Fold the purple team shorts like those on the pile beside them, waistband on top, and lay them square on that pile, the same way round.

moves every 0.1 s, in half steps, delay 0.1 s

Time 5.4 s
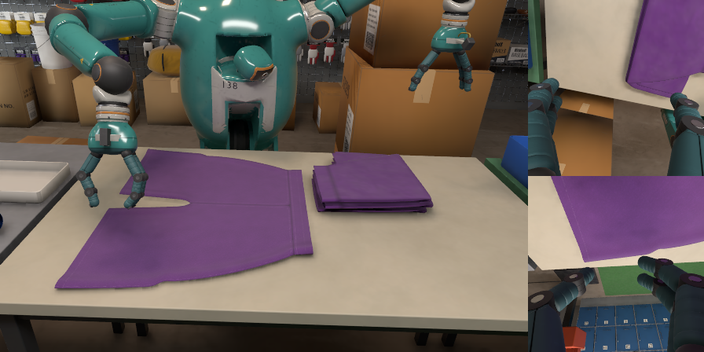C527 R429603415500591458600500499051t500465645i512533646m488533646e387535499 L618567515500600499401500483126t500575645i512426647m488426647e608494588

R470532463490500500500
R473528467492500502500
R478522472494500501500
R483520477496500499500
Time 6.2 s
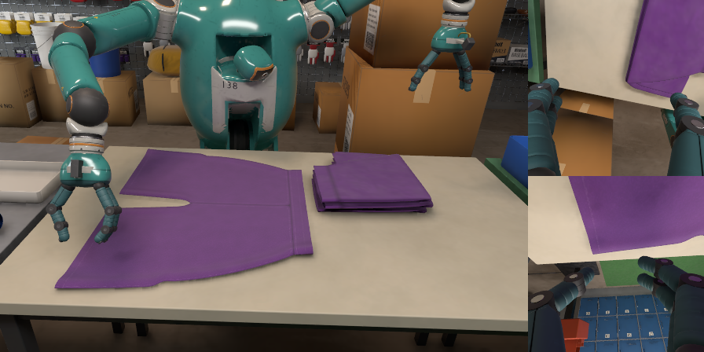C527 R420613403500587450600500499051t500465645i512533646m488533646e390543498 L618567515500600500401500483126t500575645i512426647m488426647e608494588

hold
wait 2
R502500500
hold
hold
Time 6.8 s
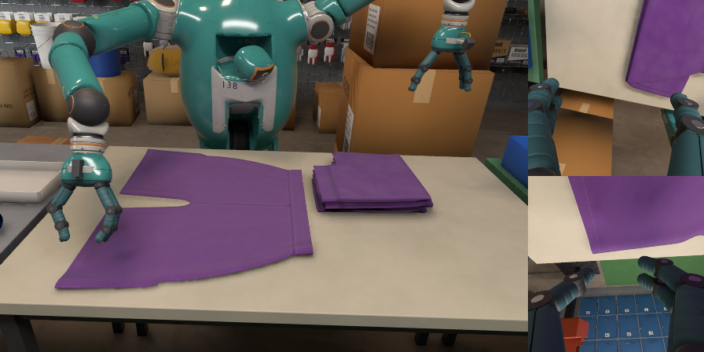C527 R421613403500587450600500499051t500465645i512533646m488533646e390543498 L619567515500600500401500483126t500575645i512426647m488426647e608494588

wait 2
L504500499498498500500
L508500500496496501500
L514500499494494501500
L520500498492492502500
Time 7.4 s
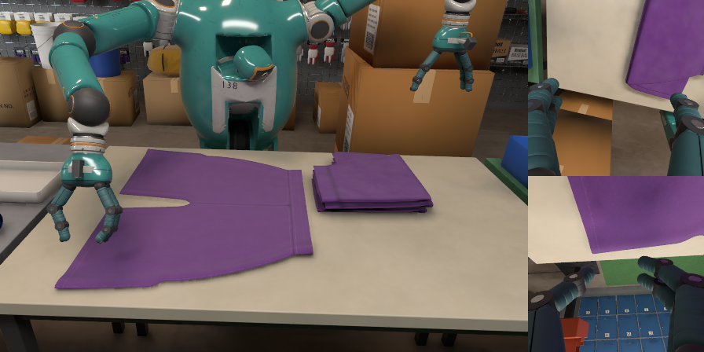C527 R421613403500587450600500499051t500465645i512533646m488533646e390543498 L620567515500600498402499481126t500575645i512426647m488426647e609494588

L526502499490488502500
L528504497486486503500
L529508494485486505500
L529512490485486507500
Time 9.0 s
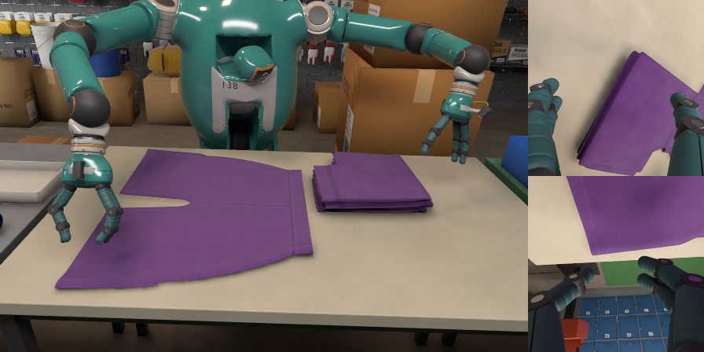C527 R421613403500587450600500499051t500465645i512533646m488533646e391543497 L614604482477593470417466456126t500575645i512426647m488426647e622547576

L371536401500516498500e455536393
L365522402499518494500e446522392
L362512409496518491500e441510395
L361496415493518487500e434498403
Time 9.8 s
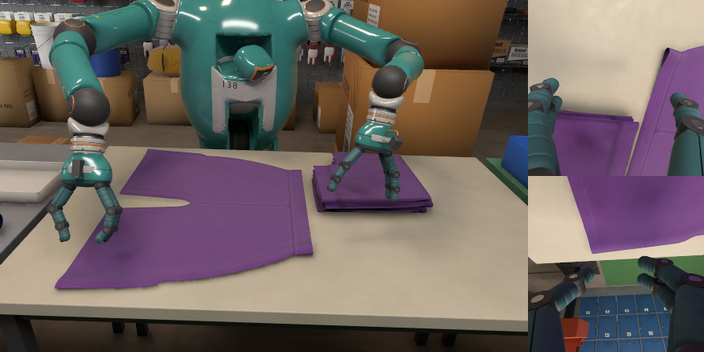C527 R421613403500587450600500499051t500465645i512533646m488533646e391542498 L555609444484594471404478482126t500575645i512426647m488426647e596553532

L399474463490516482500e432472446
L410474469488514482500e439472457
L424476476489512484500e444474466
L437476480489510486500e452476475
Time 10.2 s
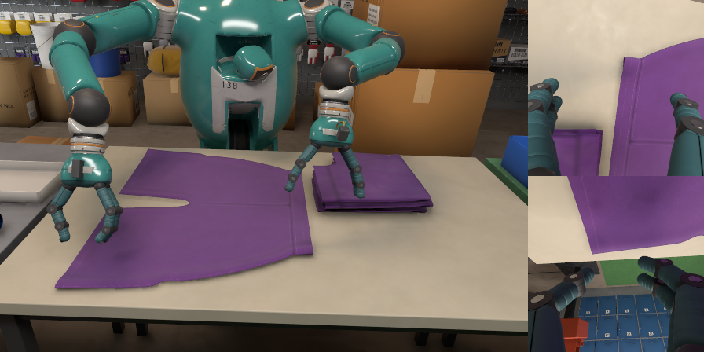C527 R420613403500587450600500499051t500465645i512533646m488533646e391543498 L534603436494593465400492495126t500575645i512426647m488426647e581547520

L450482485492508489500e462480481
L464488491495506493500
L476490494495504495500
L489496498497502496500
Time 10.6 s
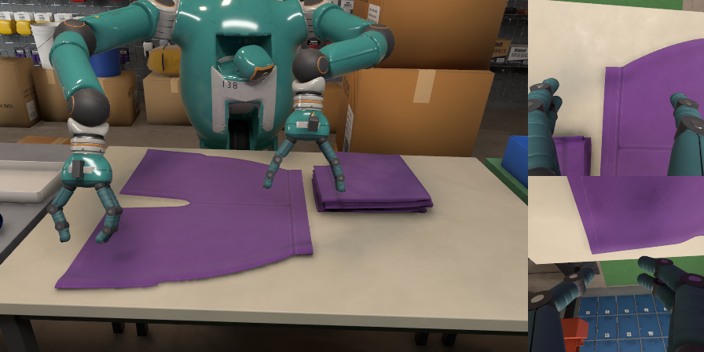C527 R421613403500587450600500499051t500465645i512533646m488533646e391543498 L524599433499592460400499501126t500575645i512426647m488426647e572542515

hold
hold
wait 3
L502500500
hold
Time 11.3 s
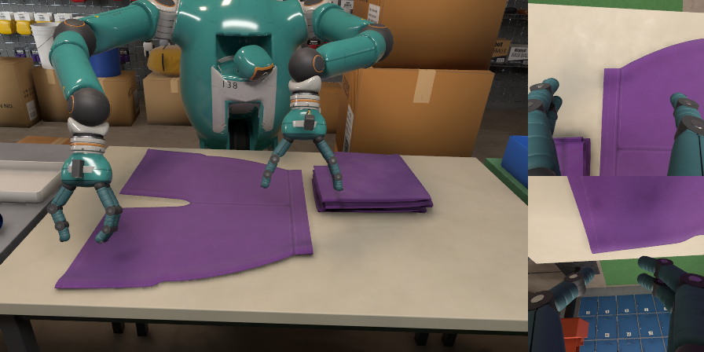C527 R421613403500587450600500499051t500465645i512533646m488533646e391542498 L523599433500591459400500501126t500575645i512426647m488426647e571542515

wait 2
L500502498t500492500i500509500m500509500
R500502498 L499504496t500488500i500512500m500512500
R499504496500500498500 L497506494500500498500t500489500i500511500m500511500
R501504496 L497508494t500491500i500511500m500511500
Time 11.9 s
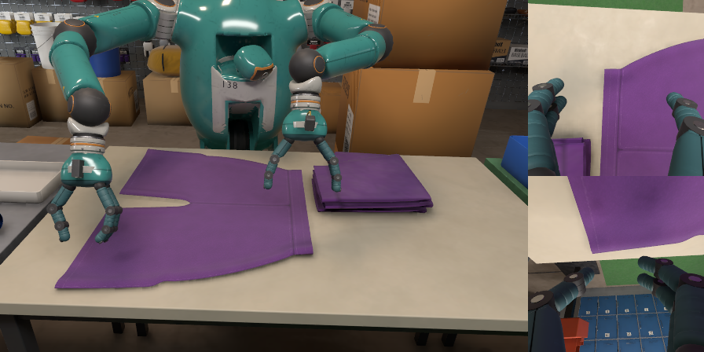C527 R420613403500587450600500499051t500465645i512533646m488533646e391543498 L523599432500591459400500501117t500568646i512434647m488434647e570542515

R501504494502500498500 L497510494500500498500t500493500i500511500m500511500
R501504494 L497512494498500498500t500494500i500511500m500511500
R499504494500500498500 L496514493498502498500t500494500i500511500m500511500
R501506494499500496500 L496514493499500496500t500494500i500511500m500511500
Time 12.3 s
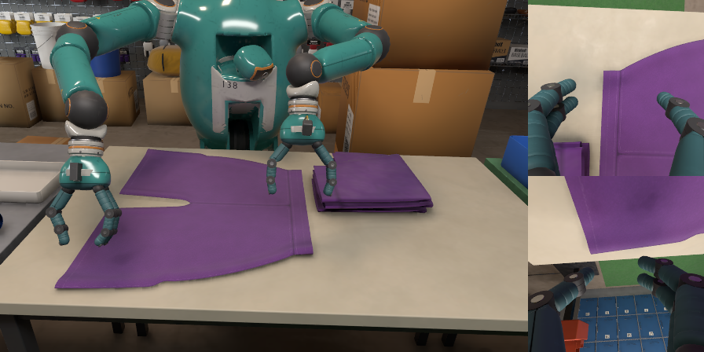C527 R421614401501587451600498499051t500465645i512533646m488533646e392544497 L523601431501591458400501501093t500558646i512447647m488447647e568543514

R501508494 L496516493499500496500t500493500i500511500m500511500
R499508494502500498500 L496516491t500492500i500511500m500511500
R499506494502500498500 L496518491498500498500t500491500i500505500m500505500
R501508494499500496500 L496518493497500496500t500491500i500505500m500505500
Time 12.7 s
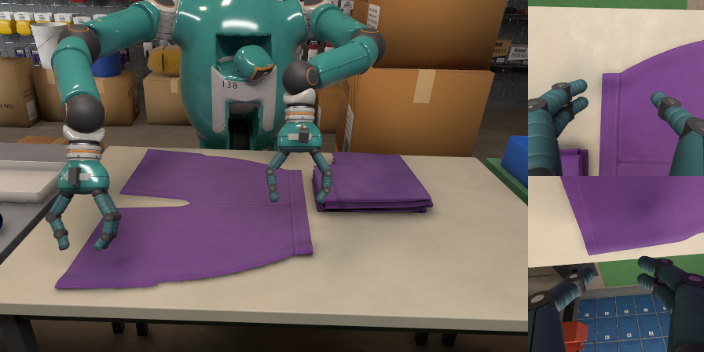C527 R421615400503587451600496499051t500465645i512533646m488533646e394545497 L522605429502591458400504502073t500550646i512460647m488460647e566545513

R501510494499500496500 L496520493t500491500i500504500m500504500
R499510494 L495522493497500496500t500491500
R499510494502500498500 L496522493t500493499i500507499m500507499
R499512494501500496500 L496522493499500496500t500498500i500501500m500501500
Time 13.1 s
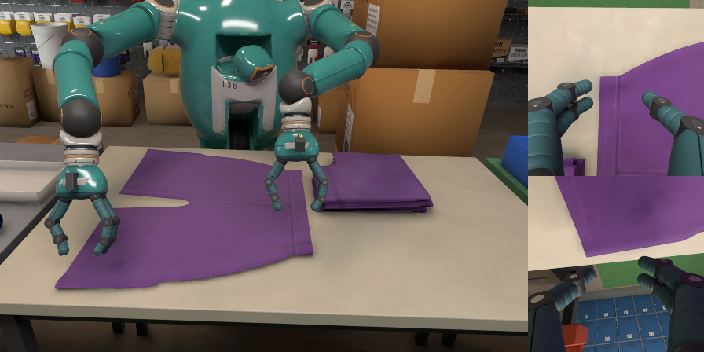C527 R421617399505587451600494499051t500465645i512533646m488533646e395547496 L521609427505590456400506502057t500539646i512465647m488465647e563547513

R501512494 L496522493499500496500t500498500
R501512496500500498500 L496522493497500496500t500499500i500498500m500498500
R499510496499500496500 L497522494
R499510496 L497522494
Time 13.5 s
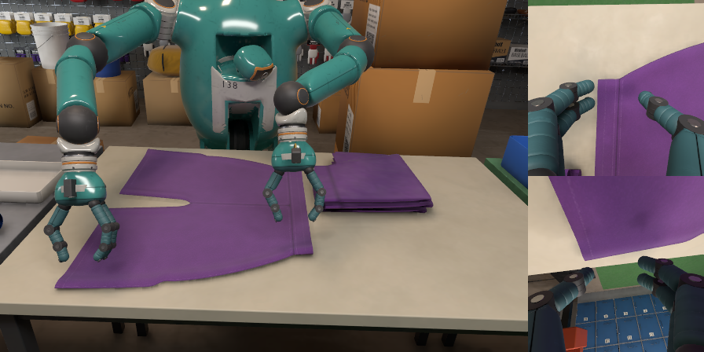C527 R421620398507587451600491499051t500465645i512533646m488533646e397550496 L520614426507589455400509502052t500535646i512467647m488467647e559549512

R501512496 L499522494
R501512496 L497522494
R499512496 L499522494500500498500
R500512498 L497520496
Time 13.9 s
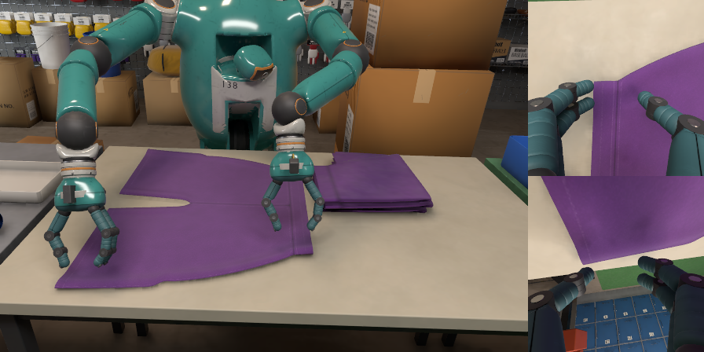C527 R421622397508587451599490499051t500465645i512533646m488533646e399552496 L520619424507589455400509502052t500535646i512466647m488466647e556552512

R500512498 L497520496
R500510498 L499518496
R500510498 L499516496
R500510498 L500514498
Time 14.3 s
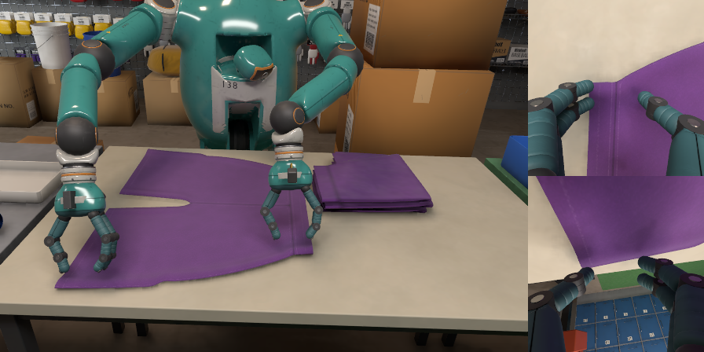C527 R421625396508587451599490499051t500465645i512533646m488533646e401554495 L519623424508589455400510502052t500535646i512466647m488466647e553554512

R500508498 L500512498
R502506500 L500510498
L500506500
hold
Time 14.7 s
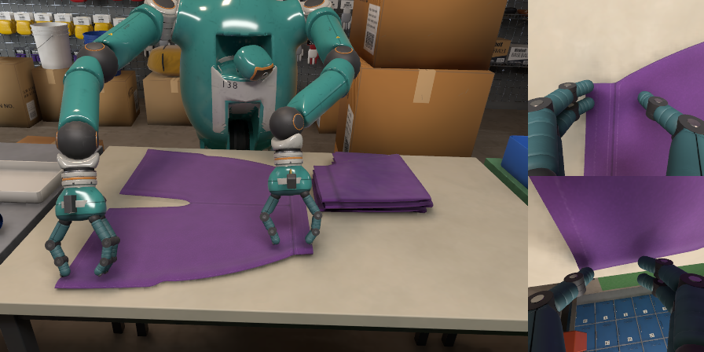C527 R421626396508587451599490499051t500465645i512533646m488533646e403555495 L519626423508589455400510502052t500535646i512466647m488466647e551556512

R498500500
hold
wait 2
R500502500 L500502500
R500504500 L500504500
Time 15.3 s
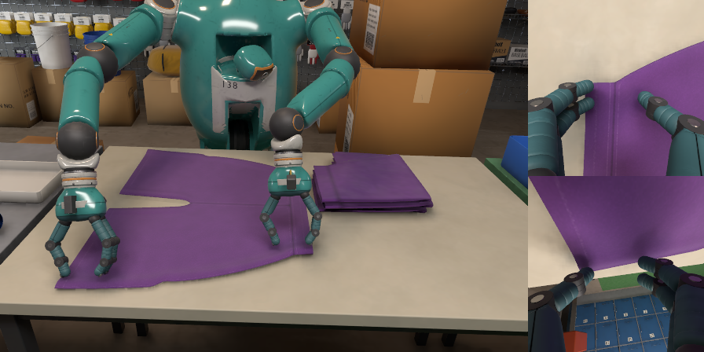C527 R421627396508587451599490499051t500465645i512533646m488533646e403555495 L519626423508589455401510502052t500535646i512466647m488466647e551556512

R500506500 L500506500
R500508500 L500506500
R502508500 L500506500
R502508500 L500506500
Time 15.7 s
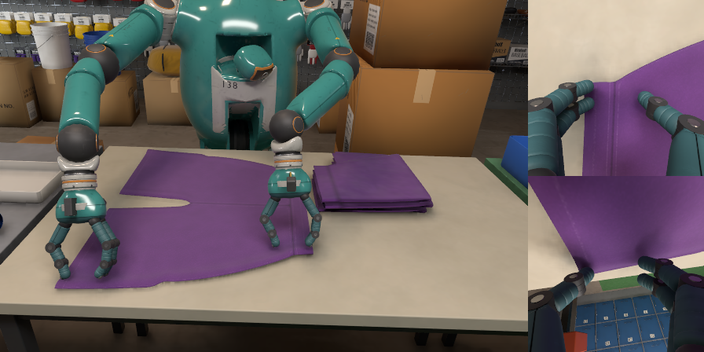C527 R420628396508587451599490499051t500465645i512533646m488533646e403556495 L519628423508589455401510502052t500535646i512466647m488466647e551556512

R500508500 L500506500
R498508500 L500506500
R500506500 L500506500
R500506500 L500506500
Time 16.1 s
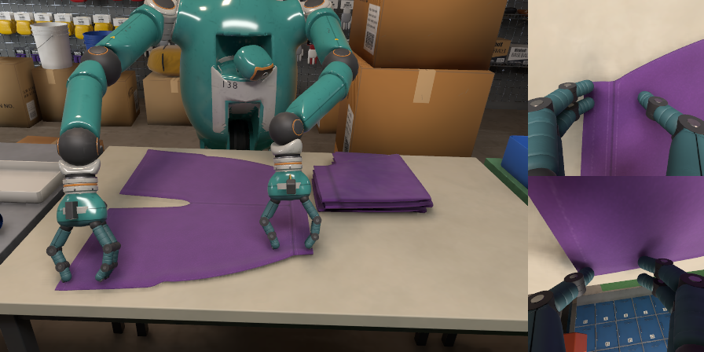C527 R421630396508587451599490499051t500465645i512534646m488533646e404557495 L519629423508589455401510502052t500535646i512466647m488466647e551557512

R500510500 L500508500
R500510500502500498500 L500508500
L500508500
Rt500499501
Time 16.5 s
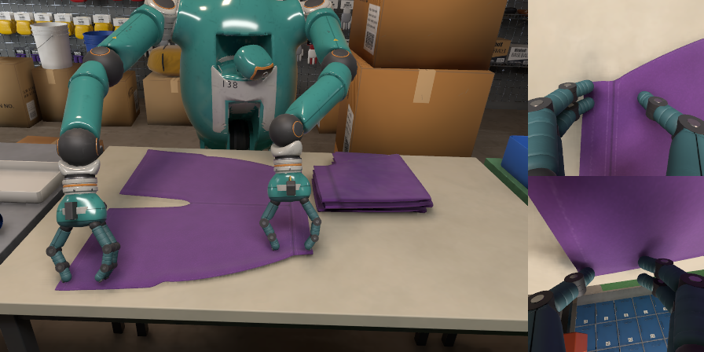C527 R420630396508587451599490499051t500466645i512534646m488533646e406557495 L519630423508589454400510502051t500535645i512466647m488466647e550558513

Rt500498501 L500508500t500501500
hold
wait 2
R502510500502500500500 L500506500500500500500t500502501
R502508500 Lm500501500
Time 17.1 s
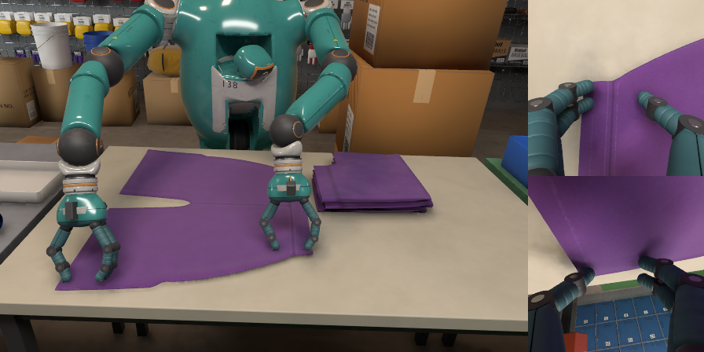C527 R420630396508587451600490499051t500466645i512534646m488533646e406557495 L519630423507589454400509502051t500534645i512466647m488465647e550558513

R502506500500500500500t500497501 L502506500502500502500
R500506500500500502500 L502506498502500502500
L500504500t500503500
L500504500
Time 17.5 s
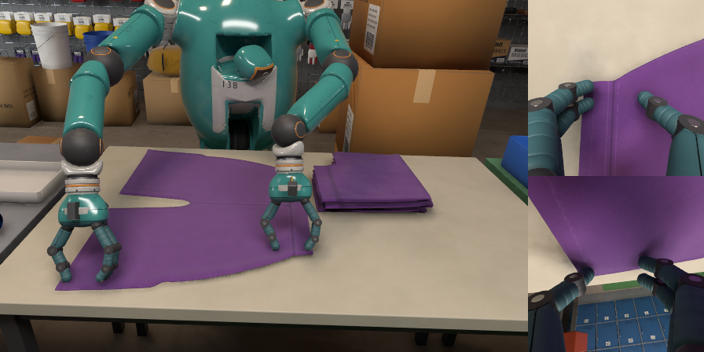C527 R421630396506587451600492499051t500465646i512534646m488533646e406557495 L519630423506589455400508502052t500535646i512466647m488466646e551558513

R500506500
hold
Ri500501500
Lt500501501
Lt500500501m500500501
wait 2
Ri500501501 L500506500
R500508500 L500508500
Rt500498500i500501501 Lt500500499
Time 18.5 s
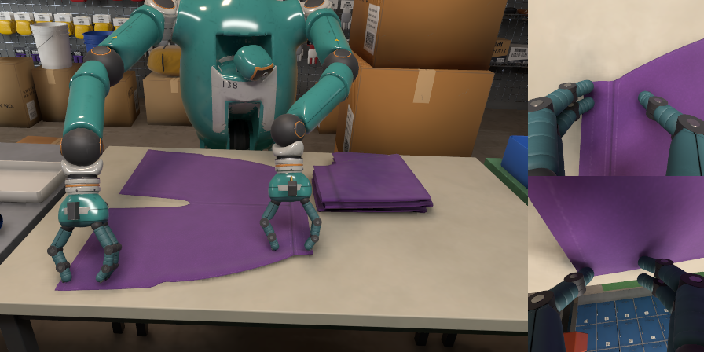C527 R421630396506587451600492498052t500465646i512534646m488533646e406557495 L519630423506589455400508502052t500536646i512466647m488466647e551558513

hold
hold
R502508500t500508500i500491500m500492500 L498508498t500491500i500508500m500509500
R504508501t500512500i500489500m500489500 L494508499t500488500i500512500m500512500
